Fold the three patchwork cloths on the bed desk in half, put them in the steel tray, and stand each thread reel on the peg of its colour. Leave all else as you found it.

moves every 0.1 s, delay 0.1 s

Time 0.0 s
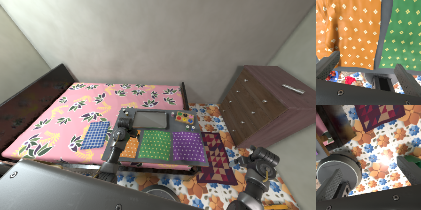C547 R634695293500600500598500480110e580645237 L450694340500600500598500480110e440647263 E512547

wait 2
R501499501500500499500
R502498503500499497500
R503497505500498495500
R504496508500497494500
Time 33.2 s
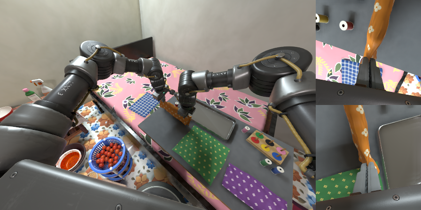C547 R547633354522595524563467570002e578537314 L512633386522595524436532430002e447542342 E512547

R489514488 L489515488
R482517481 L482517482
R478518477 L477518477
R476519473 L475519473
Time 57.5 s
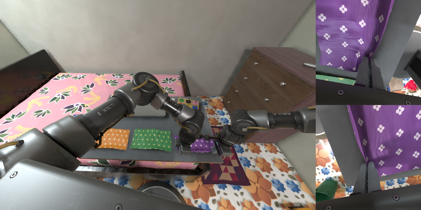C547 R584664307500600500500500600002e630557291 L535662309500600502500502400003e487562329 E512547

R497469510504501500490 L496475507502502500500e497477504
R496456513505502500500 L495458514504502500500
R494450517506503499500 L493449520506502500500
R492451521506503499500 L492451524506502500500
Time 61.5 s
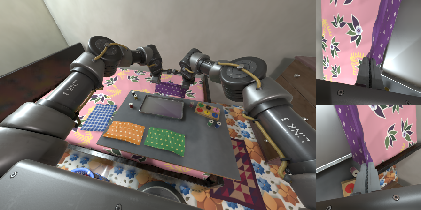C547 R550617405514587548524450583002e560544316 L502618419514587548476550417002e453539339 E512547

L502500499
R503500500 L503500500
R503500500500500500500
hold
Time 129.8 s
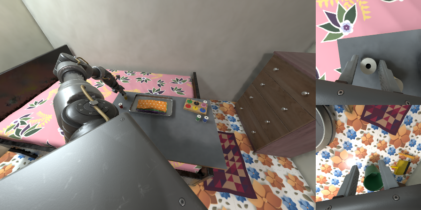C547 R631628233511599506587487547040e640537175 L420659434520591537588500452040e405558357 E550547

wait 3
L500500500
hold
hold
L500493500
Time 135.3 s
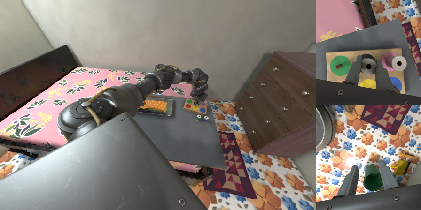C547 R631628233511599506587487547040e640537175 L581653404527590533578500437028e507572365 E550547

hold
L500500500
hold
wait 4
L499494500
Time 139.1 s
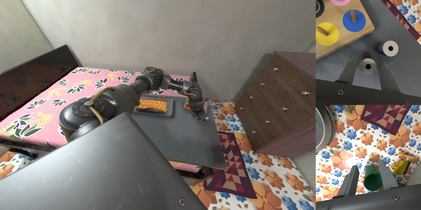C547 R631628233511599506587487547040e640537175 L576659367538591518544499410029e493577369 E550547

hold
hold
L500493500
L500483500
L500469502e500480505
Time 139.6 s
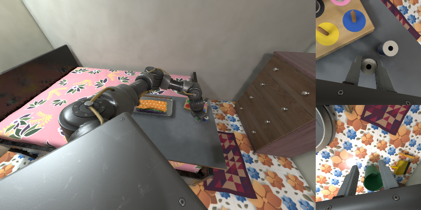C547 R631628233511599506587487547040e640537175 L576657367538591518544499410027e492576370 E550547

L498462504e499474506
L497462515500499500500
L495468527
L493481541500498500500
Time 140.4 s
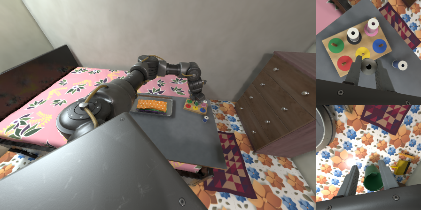C547 R631628233511599506587487547040e640537175 L572639392537591520548500412027e486564374 E550547

L493506544501497499500e503498500
L495508532e504500499
L497506519
L498504508
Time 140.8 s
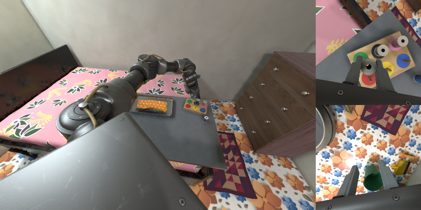C547 R631628233511599506587487547040e640537175 L569642408537591521550500414027e487564373 E550547

hold
hold
hold
hold
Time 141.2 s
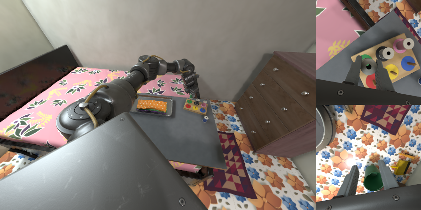C547 R631628233511599506587487547040e640537175 L569642410537590522550500414027e487565374 E550547

L500502500
L500504500
L499509500
L499513500
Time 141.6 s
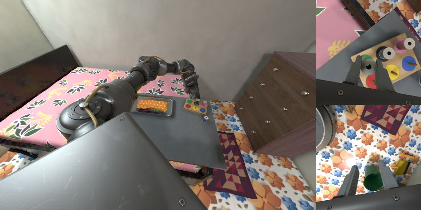C547 R631628233511599506587487547040e640537176 L569644410537590522550500414027e487566373 E550547

L499518500
L500520500
L500518500
L500512500500500500514
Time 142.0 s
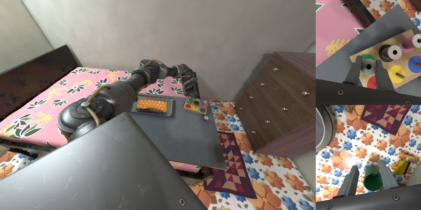C547 R631628233511599506587487547040e640537175 L568652410537590522551500414027e489570372 E550547

L500506499
L500502499
L500500500
hold
hold
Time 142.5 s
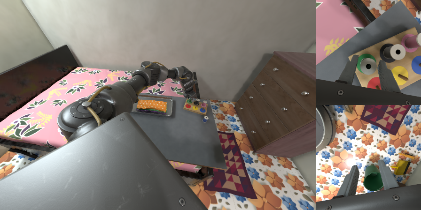C547 R631628233511599506587487547040e640537175 L568654410537590522550500414041e489571372 E550547

L500494500
L500487500
L501478497
L503474492
L507477481
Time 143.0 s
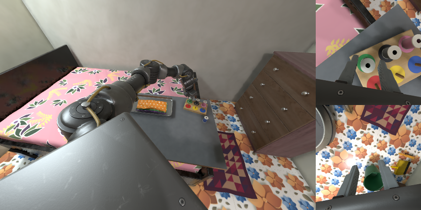C547 R631628233511599506587487547040e640537175 L569647409537590522550500414041e488567373 E550547

L512484468e503489501
L516492456499501501500e509496498
L519497450499502501500e513500496
L520501447500502500500e517503494
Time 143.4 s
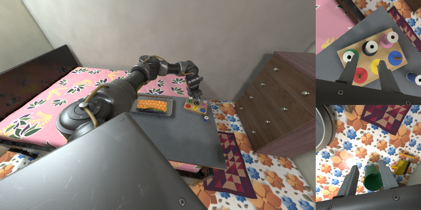C547 R631628233511599506587487547040e640537175 L574641395536591521550500413041e490565373 E550547

L521501446
L519506448500501500500
L517512453499502500500
L514517463
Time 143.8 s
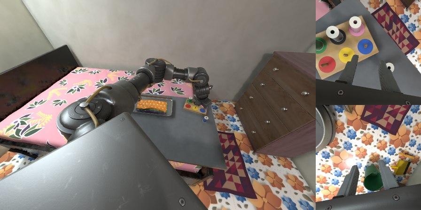C547 R631628233511599506587487547040e640538176 L583643373537591521548500412041e499569369 E550547

L510518473
L506514484
L502508492
hold
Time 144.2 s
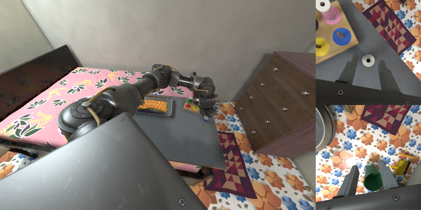C547 R631628233511599506587487547040e640537176 L587650363537591520547500412041e503573366 E550547

hold
hold
L502504502
L503509503
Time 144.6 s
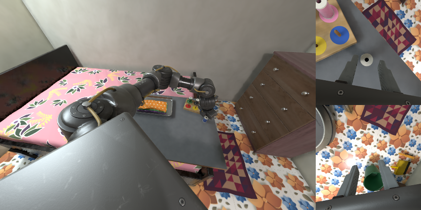C547 R631628233511599506587487547040e640537176 L587650362537591520547500412041e504573366 E550547

L503516503
L503520502e504508496
L502518501
L501511501
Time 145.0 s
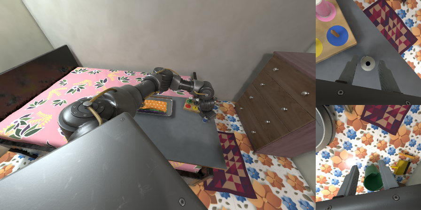C547 R631628233511599506587487547040e640537175 L588657363537591519547500412041e505576364 E550547

L500506500
hold
hold
L500499500500500500483
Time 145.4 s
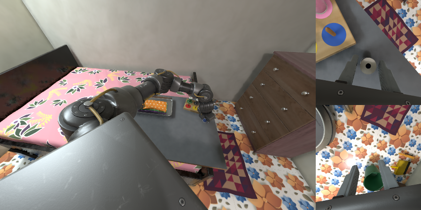C547 R631628233511599506587487547040e640537175 L588659364537591520547500412041e505577364 E550547

L500500500
hold
hold
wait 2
L500493500
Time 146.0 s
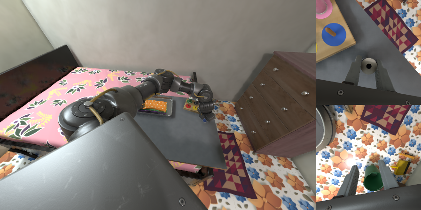C547 R631628233511599506587487547040e640537176 L588659364537591520547500412027e505577364 E550547

L500484500
L500470502
L500461505500501500500
L501461515500502501500
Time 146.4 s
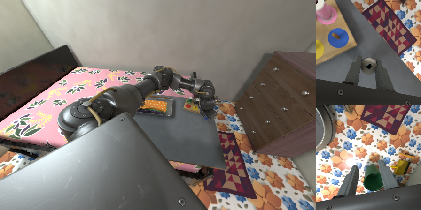C547 R631628233511599506587487547040e640537175 L588648365538591519547500412027e504572366 E550547

L501469526500502501500
L502483538500503500500e496483505
L502496543501504500500
L502505536501503499500
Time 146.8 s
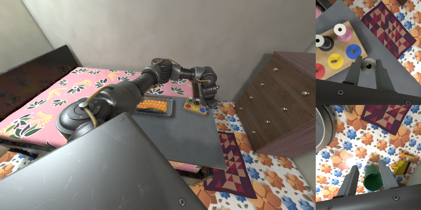C547 R631628233511599506587487547040e640537175 L589640379538591518543500410027e503564368 E550547

L502507524501502499500
L500505512
hold
hold
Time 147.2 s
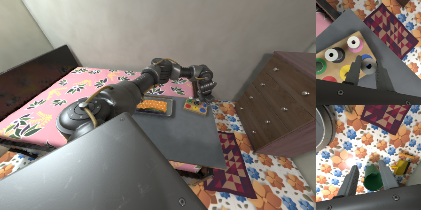C547 R631628233511599506587487547040e640537175 L589642385539590518541501409027e503565368 E550547

hold
hold
L500502500
L500505499
L500509499
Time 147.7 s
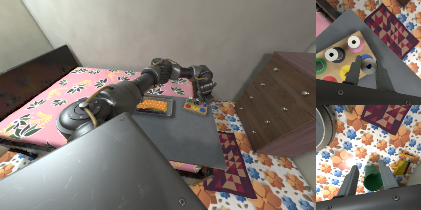C547 R631628233511599506587487547040e640537175 L589643385539591518541501409027e503566368 E550547

L499513499
L499518500
L500520500
L500518499
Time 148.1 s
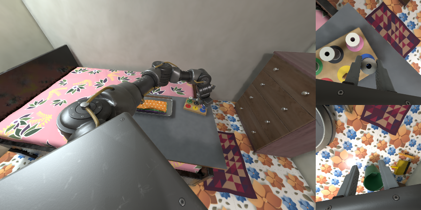C547 R631628233511599506587487547040e640537175 L589650385538591518541501409027e503570367 E550547

L500513500500500500513
L500507500
hold
L499501500
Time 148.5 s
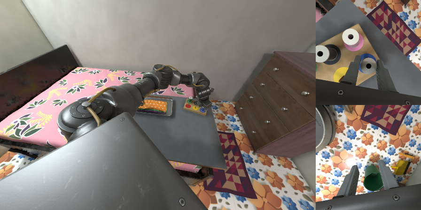C547 R631628233511599506587487547040e640537175 L589654385538591518541501409040e504573366 E550547

hold
L500500500
hold
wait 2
L500494500
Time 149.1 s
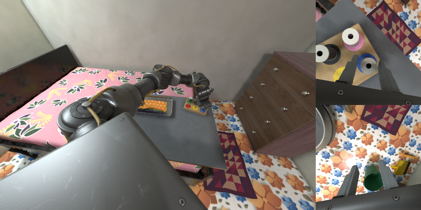C547 R631628233511599506587487547040e640537175 L589654385538591518541501409040e504573366 E550547

L499487500
L497478501
L492474501500499500500
L480476504500498500500e480483512
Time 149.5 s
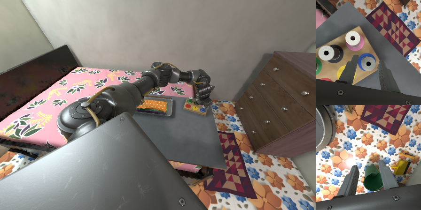C547 R631628233511599506587487547040e640537175 L587646385539590518541501409040e501568368 E550547

L467484508499497500500
L455492511499495500500
L447498513500494500500
L444500513500494500500
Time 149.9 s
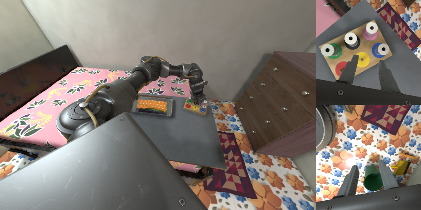C547 R631628233511599506587487547040e640537175 L570641389537590521547500412040e484565374 E550547

L444500513500494500500
L445500513500494501500
L444501513499494501500
L444500513499494500500e447492501
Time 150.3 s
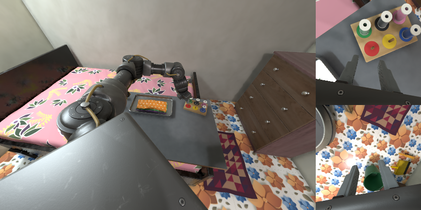C547 R631628233511599506587487547040e640537175 L546641395535591524555501417040e462565377 E550547

L445500513500495500500
L444500513500494500500
L444500512500494500500
L444500513500494500500
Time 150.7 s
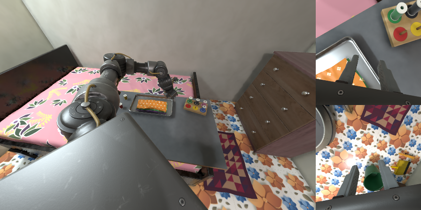C547 R631628233511599506587487547040e640537175 L523641400533591527562500422040e441562374 E550547

L444500513500494500500
L444500513499494500500
L444500513500494500500
L444500513500494500500
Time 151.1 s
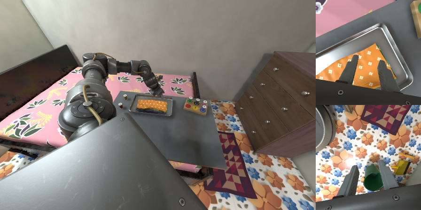C547 R631628233511599506587487547040e640537175 L499641405531591529569500427040e422559368 E550547

L445500513500494500500
L444500513500494500500
L444500513500494500500
L443500513500494500500
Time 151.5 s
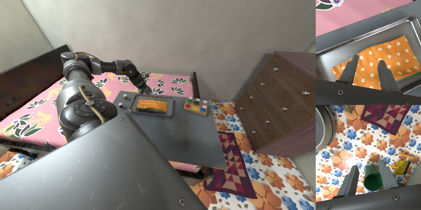C547 R631628233511599506587487547040e640537175 L476641410528591532575500434040e407555359 E550547

L444500513500494500500
L444500512500494500500
L444500512500494501500
L444501513500494501500e482495484
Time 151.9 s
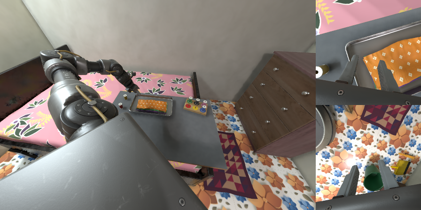C547 R631628233511599506587487547040e640537175 L452641415525591534580500440040e397550351 E550547

L446504513500494500500
L453512511500494499500
L460518508500495500500
L472517506500496501500
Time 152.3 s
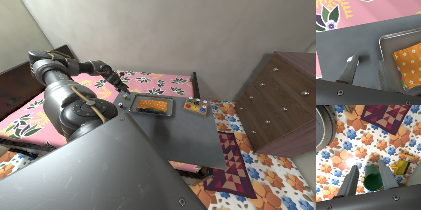C547 R631628233511599506587487547040e640537175 L432646420523591535585499447040e393550347 E550547

L483513504
L493508502500499500500
hold
hold
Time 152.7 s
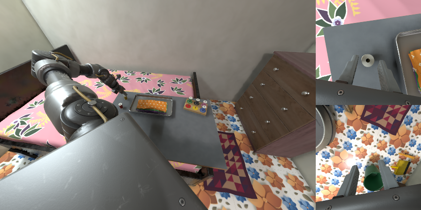C547 R631628233511599506587487547040e640537175 L427650421522591536586500449040e394551348 E550547

hold
hold
hold
L501499500
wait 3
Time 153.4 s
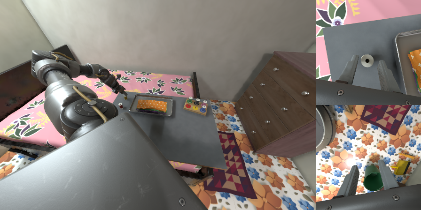C547 R631628233511599506587487547040e640537175 L428649421522591536586500449040e394551348 E550547

L501505501
L502510502
L502516503
L501520503
L501518503
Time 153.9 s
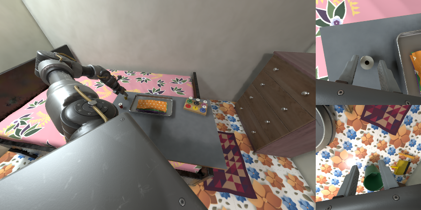C547 R631628233511599506587487547040e640537175 L428654422522591536586500449040e397553351 E550547

L501513501
hold
L500501499
hold
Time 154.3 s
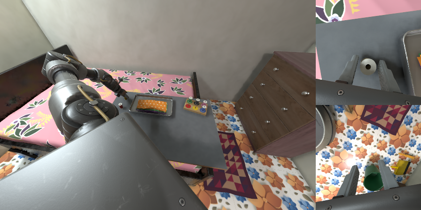C547 R631628233511599506587487547040e640537175 L429659422522591536586500449040e399554352 E550547

L500500500500500500484
L500500500
hold
hold
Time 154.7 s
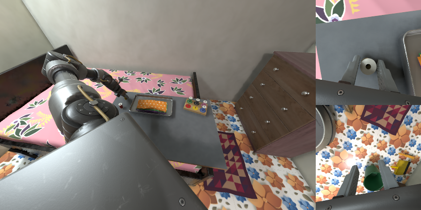C547 R631628233511599506587487547040e640537175 L429659422522591536586500449027e399554352 E550547

hold
L500500500
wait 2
L500493500
L500483500
L502470500
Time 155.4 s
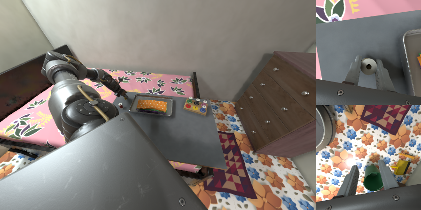C547 R631628232511599506587487547040e640537175 L428657422522591536586500449027e397553351 E550547

L505461499
L515461496
L527469494500501500500
L541481492500502500500
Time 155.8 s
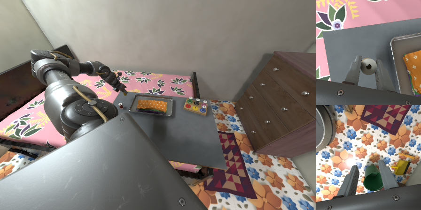C547 R631628233511599506587487547040e640537176 L433642421522591536586500449027e394549347 E550547

L550492490
L555498488500502500500
L557500487500502500500
L556500488500502500500
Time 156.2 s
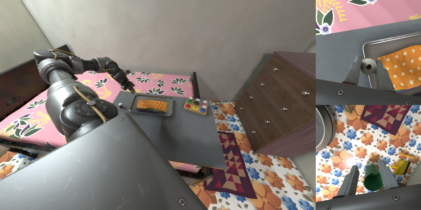C547 R631628233511599506587487547040e640537175 L454639417523591536584500446027e399552353 E550547

L556500488500502500500
L556500487500502500500
L556500488500502500500
L556500488500502500500
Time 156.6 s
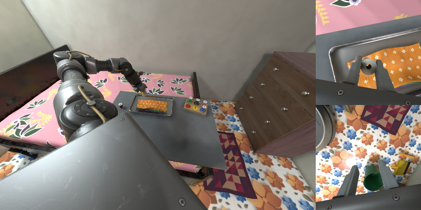C547 R631628233511599506587487547040e640537175 L477639412523591535583500444027e411556362 E550547

L557500488500502500500e541507523
L556500487500502500500e543505521
L557499488500502500500
L554501487499502500500
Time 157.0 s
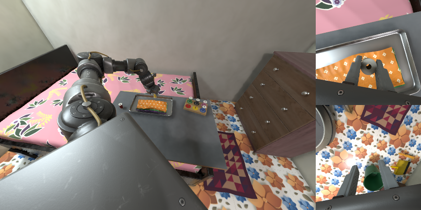C547 R631628233511599506587487547040e640537175 L504639407524591534581500441027e429560371 E550547

L556500487500502500500
L556500488500502500500
L556500488500502500500
L556500488500502500500
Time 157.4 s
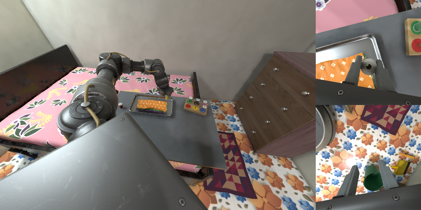C547 R631628233511599506587487547040e640537175 L524639402525591533580500439027e450563376 E550547

L556500487501502500500
L556500487501502500500e553501500
L555500487500502500500
L555499488500502500500
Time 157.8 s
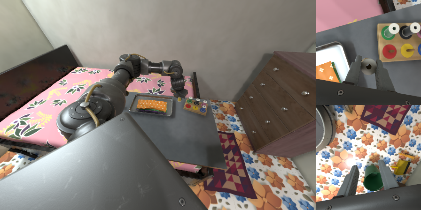C547 R631628233511599506587487547040e640537175 L548639397526591533578501437027e473564376 E550547

L554500488
L549504489500502499500
L542507490
L527508494
